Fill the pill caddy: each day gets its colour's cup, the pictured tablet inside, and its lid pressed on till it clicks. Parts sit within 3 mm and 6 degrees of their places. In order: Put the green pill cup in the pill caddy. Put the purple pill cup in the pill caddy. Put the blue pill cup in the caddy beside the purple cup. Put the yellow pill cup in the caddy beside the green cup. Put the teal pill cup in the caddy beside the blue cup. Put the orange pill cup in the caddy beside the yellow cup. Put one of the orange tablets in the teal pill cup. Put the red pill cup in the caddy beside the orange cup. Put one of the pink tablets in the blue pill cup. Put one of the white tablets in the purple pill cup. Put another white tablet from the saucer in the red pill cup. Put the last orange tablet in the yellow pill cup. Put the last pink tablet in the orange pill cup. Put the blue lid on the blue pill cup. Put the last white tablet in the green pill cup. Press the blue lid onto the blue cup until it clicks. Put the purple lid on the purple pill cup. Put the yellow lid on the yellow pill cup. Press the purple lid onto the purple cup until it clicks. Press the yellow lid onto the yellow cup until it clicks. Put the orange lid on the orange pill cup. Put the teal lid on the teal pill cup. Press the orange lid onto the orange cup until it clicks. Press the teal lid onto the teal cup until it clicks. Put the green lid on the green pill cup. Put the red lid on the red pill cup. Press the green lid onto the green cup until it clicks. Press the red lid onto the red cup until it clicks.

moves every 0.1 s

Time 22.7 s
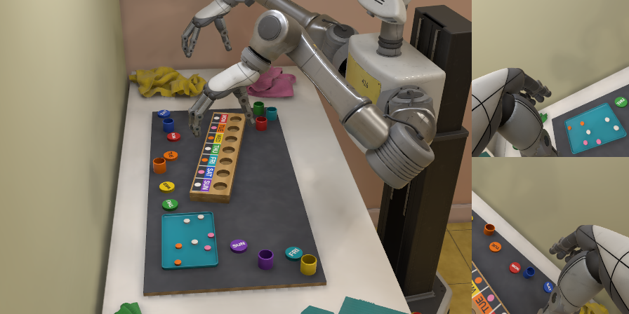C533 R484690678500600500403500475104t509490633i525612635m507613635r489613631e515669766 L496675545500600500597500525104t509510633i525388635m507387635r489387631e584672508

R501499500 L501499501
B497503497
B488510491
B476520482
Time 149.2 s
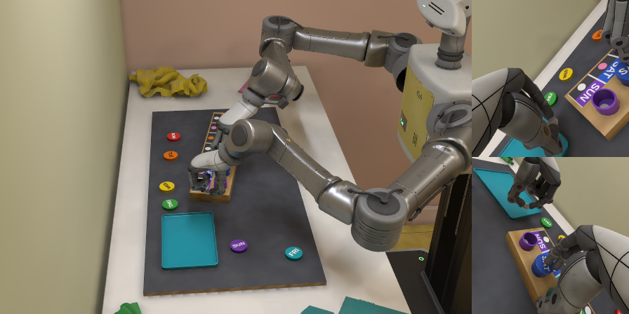C533 R503736613500600500412500452051t513518634i526585636m507586637r489543571e537691715 L486739574495600502593505465003t517464622i519437623m507453571r489456564e577708505

R509497553500498499500i500498499m499497499e515498549 L511497553500501500500
R510499559500498500500e521496556 L511499552
R510500559500498500500 L511500551
R510500558 L511500551
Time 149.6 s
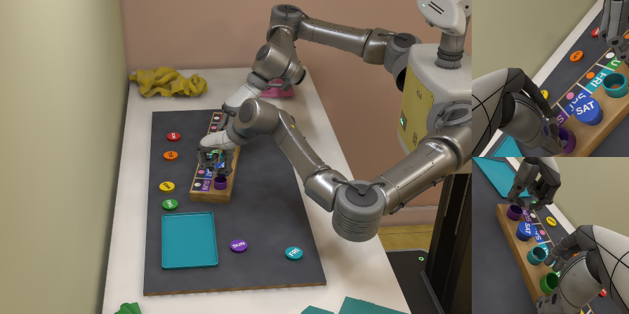C533 R507736636499600499413499450049t513518634i526583635m506583636r489543571e546690738 L490739595495600502593505464003t517464622i519437623m507453571r489456564e568710514

R509499558501498499500 L511500551
R509499559 L511499551500501500500
R510500558500498499500 L511499551e478499534
R510499557500498500500 L511500551
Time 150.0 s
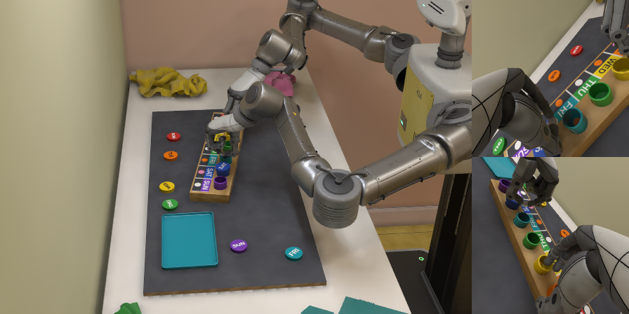C533 R510736660500600500415500448049t513518634i526583635m506583636r489543571e562688759 L494739617495600502593505463003t517464622i519437623m507453571r489456564e558711528

R510499558 L511499549
R509500558501499500500e548486535 L509502540
R509499555500498499500 L507505528
R508499544 L504507513
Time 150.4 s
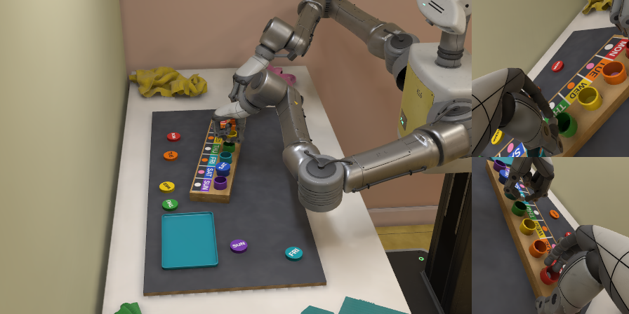C533 R514736685500600500416500446049t513518634i526583635m506583636r489543571e583683775 L498740634495600501593505463003t517464622i519437623m507453571r489456564e552712541

R506499531500499500500 L502507503
R503499516 L501505499
hold
hold
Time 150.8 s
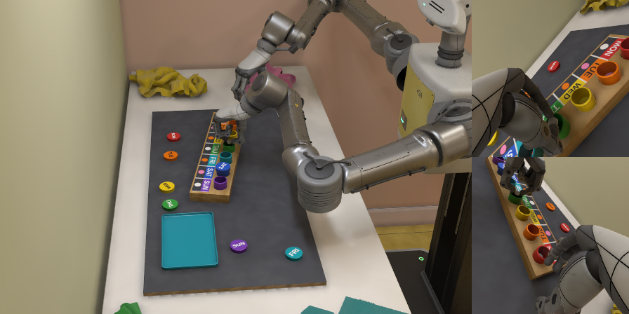C533 R516736694500600499417499445049t513518634i526583635m506583636r489543571e591680779 L498742635495600502593505463003t517464622i519437623m507453571r489456564e552713542

hold
L501499499
hold
R502499498 L501499497
R502499497 Lt500496499i500502500r500499500
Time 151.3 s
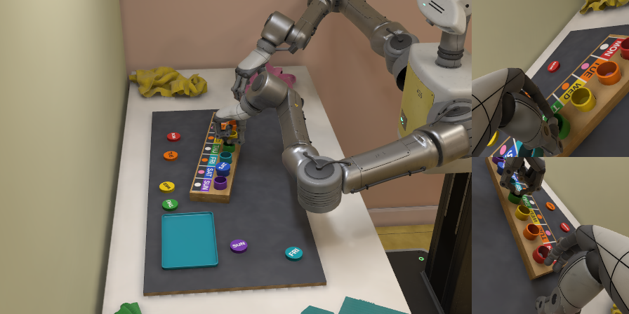C533 R516736694500600499416500445049t513518634i526583635m506583636r489543571e591680779 L498742635495600502593505463003t517464622i519437623m507453571r489456564e552713542

R501499498
hold
hold
Li500504499
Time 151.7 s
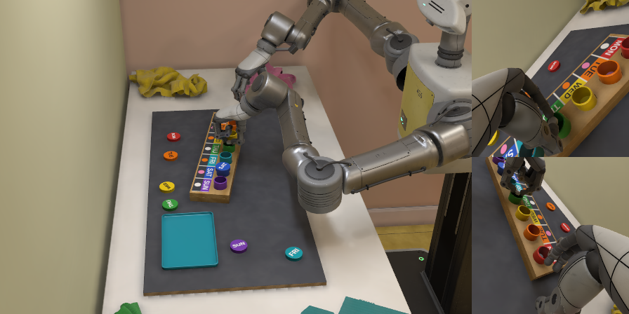C533 R516736693500600500417500445049t513518634i526583635m506583636r489543571e591681779 L498742635495600502593505463002t517463622i519436624m507453571r489455564e552713541

Rt501508501i501512500m500505501r500500501
Rt506538497i502535495m500518502r500499517 Li501504499
Rt512566483i503558480m500555494r496527551 Lt500496499i501504498
Rt515573468i502551475m499571478r493583550
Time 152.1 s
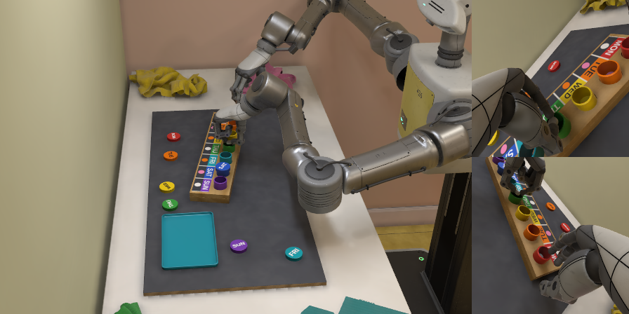C533 R516736693500600500416500445044t519554632i528620630m507608638r489544596e591681779 L498742635495600502593505463002t517463622i519437624m507453571r489455564e552713541

Rt511552468m498551479r493605517
Rt505522483i500511491r496578486
Rt502507493i500507492m499509491
Rt500499500i501501499m500496502r500510491
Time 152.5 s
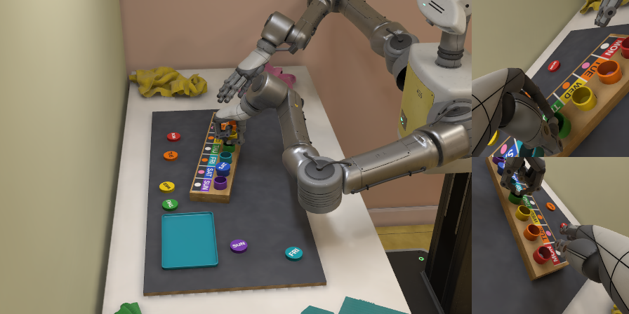C533 R516736693500600500417500445037t530602604i529651609m505660616r481649613e591681779 L498742635495600502593505463002t517463622i519437624m507453571r489455564e552713541

Rt499497501i502490509m500447521r501476514
Rt498490501i502474520m501394500r505417513
Rt498485499i501471520m501398454r508392471
Rt498489498m500442438r506425439
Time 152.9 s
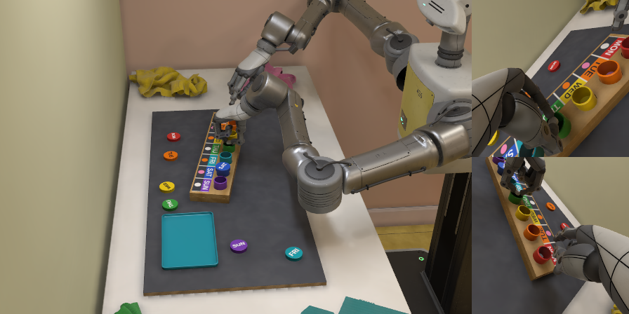C533 R516736693500600500416500445000t529595603i531629626m506556614r486566621e591681779 L498742635495600502593505463002t517463622i519437624m507453571r489455564e552713541

Rt500495496i500491505r503475443
Rt499495502i500496502
Rt499496501r500501492
R501500499501500499500 Lt500497499i500503499
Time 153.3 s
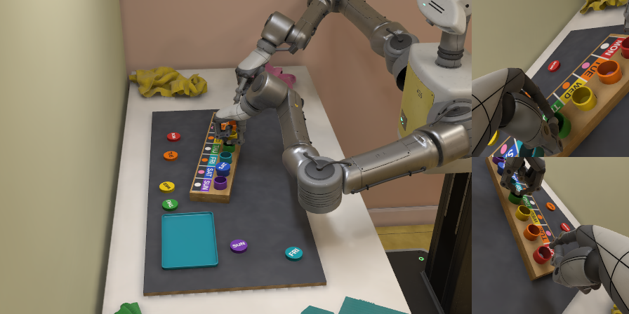C533 R516736693500600500416500445000t528587602i531619631m506542576r489541564e591681779 L498742635495600502593505463002t517463622i519437624m507453571r489455564e552713541

R500505498503500496500t500498501m500500497r500500499 Lt500499500i500501500
R499510497505500492500 L500500499t500501500i500499500
R498515497506500492500
R499516498505500494500t500499500m501500497 Lt499504500i499495500m500500503r500501503
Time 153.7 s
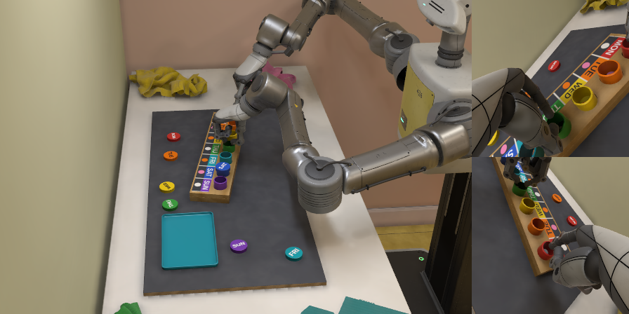C533 R515740693509599505417510445000t527586602i531619631m505542574r489541563e585682776 L498742635495600502593505463003t517464622i519437624m507453571r489455564e552713541

R500513499503500497500 Lt499507500i499492499m500500506r500502505
R502509499 Lt499510500i499490499m500500506r500501505
R502505499 Lt498509500i499491499m500500505r500501504
Rm500500497 L501497500t499505500i499495500
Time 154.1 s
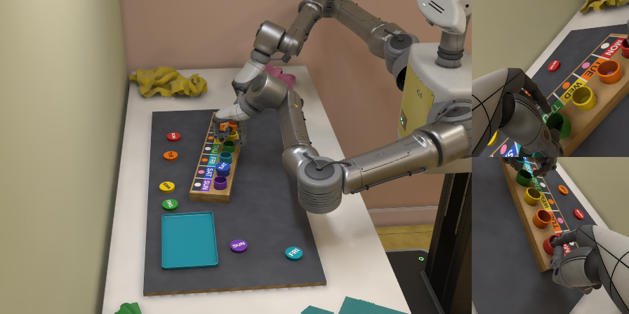C533 R515744693512599508417514446000t527586601i531619631m506542574r489541563e583684775 L498742635495600502593505463018t516473622i518426623m507453578r489456569e552713541

R502500500i500501499 L501492499m500500502r500500502
L501486498
R503500500 L503483490
R502498500i500499500m500500497 L504484481
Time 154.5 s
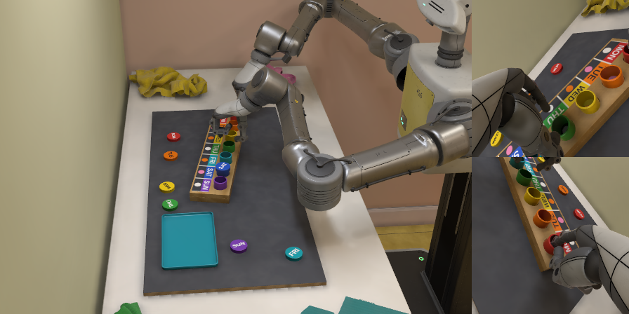C533 R516745693511599508417514445000t527585601i531620630m505543573r489541563e583684775 L498738634495600502593505463020t516475622i517424623m507453580r489456571e552711540

R502493500 L506490468
R501487499500500500500i500498501 L508496460500501500500
R501479498499500502500 L509499456
R500475497497500504500m501500498 L509500455e523498463
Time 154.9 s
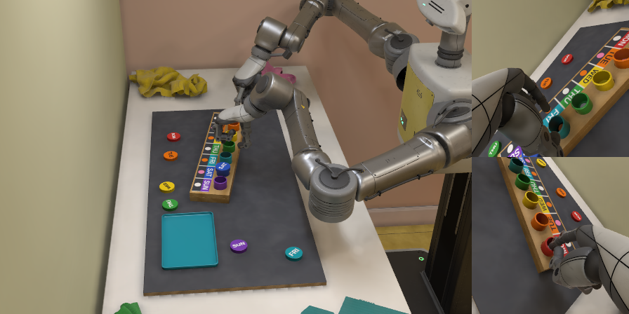C533 R516740693510599507417513445000t527585602i531619631m505543571r489541563e584682776 L501735619494600502593506463020t516475622i517424623m507453580r489456571e559710527

R499482491495499507500 L509499456
R499493482494497509500 L509499456
R497499469496495506500m500501498 L508500456
R494499459498494502500e467509481 L508500455
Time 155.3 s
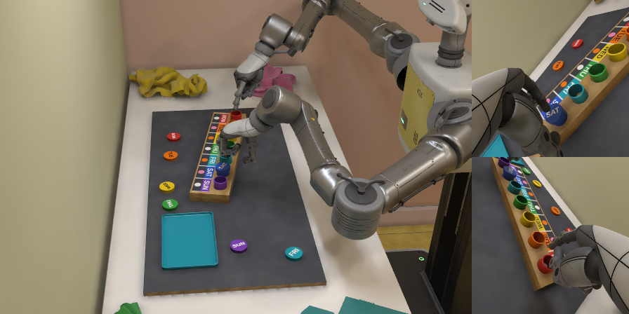C533 R515736686500600500419501442000t527585602i531618631m506543571r489541563e583683775 L504735600494600502593506463020t516475622i517424623m507453580r489456571e570709512

R492499454500494501500e461507475 L508499455500501500500
R493499455500494501500m500500499 L508499457
R495499463500495500500 L508499465
R497499474499496500500 L506499475
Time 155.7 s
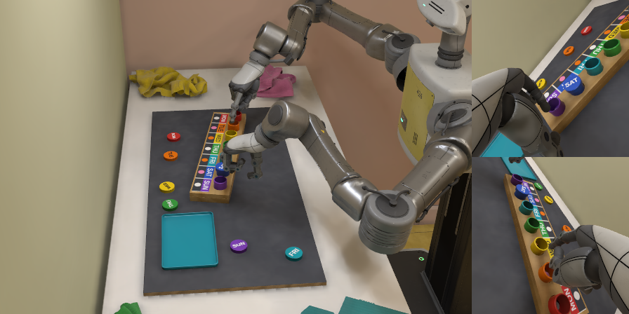C533 R511736668500600501424501435000t527585602i531618631m506544570r489541563e569686765 L507735583494600502592506462020t516475622i517424623m507453580r489456571e582707500

R499499487 L503499487
hold
R501500500
hold
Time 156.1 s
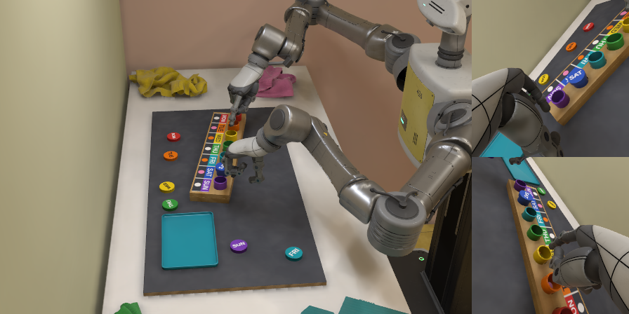C533 R510736664500600500425500434000t527585602i531618631m505544570r489541563e566687763 L507735580494600502592506462020t516475622i517424623m507453580r489456571e585706498

hold
hold
R501499501
R501499502 L501499501
hold
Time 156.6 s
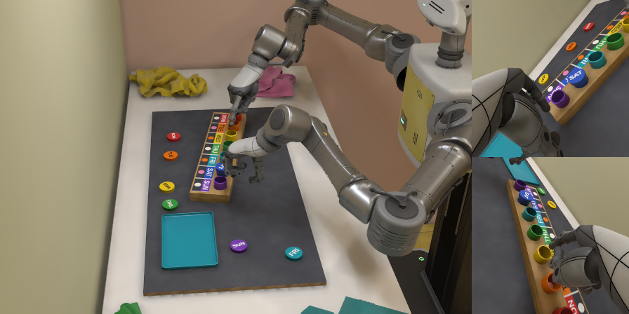C533 R510736665500600500425500434000t527585602i531618631m505544570r489541563e566687763 L507735580494600502592506462020t516475622i517424623m507453580r489456571e585706498

hold
hold
Lt500497501i500496502m500500501
Lt503479504i500478505m499501516r500501507
Lt508451499i503451501m497469549r498493534
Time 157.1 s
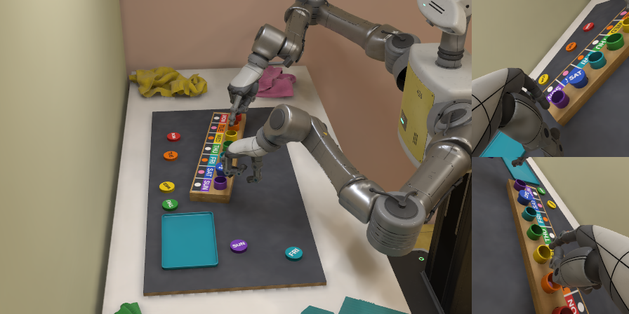C533 R510736665500600500425500434000t527585602i531618631m505544570r489541563e566687763 L507735580494600502592506462015t517463626i517409628m506455591r490457577e585707498

Lt512436486i505440488m497412547r495450557
Lt511444476i511448477m499391514r491395530
Lt507467480i509472481m501420484r493403501
Lt504485488i506489490r499445480
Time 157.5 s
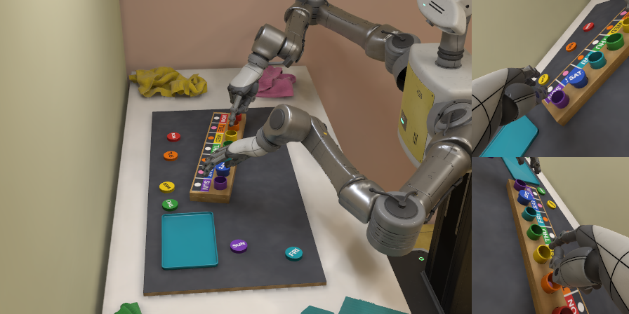C533 R510736665500600500425500434000t527585602i531618631m505544570r489541563e566687763 L507735580495600502592506462038t529400606i527348607m505343619r480356617e585707498

Li502499499m500494495
Lt500501499i502508509m500526515r502508506
Lt499506500i503516515m500586513r504558519
Lt498514500i502528520m501610469r507602490
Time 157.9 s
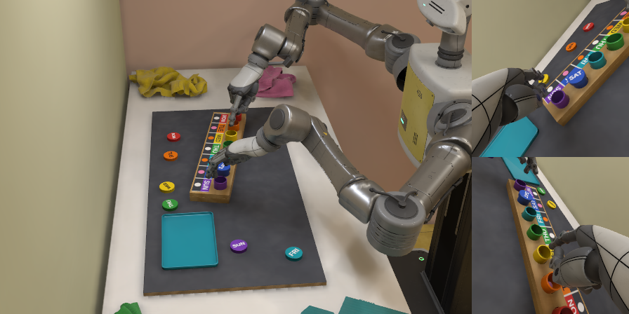C533 R510736665500600500425500434000t527585602i531618631m505544570r489541563e566687763 L507735580494600502592506462002t530400602i531359619m505404636r484390630e585707498

Lt498515499i502520513m501580439r507591446
Lt498511501i501512507r504546439
Lt499506501i500508504
hold
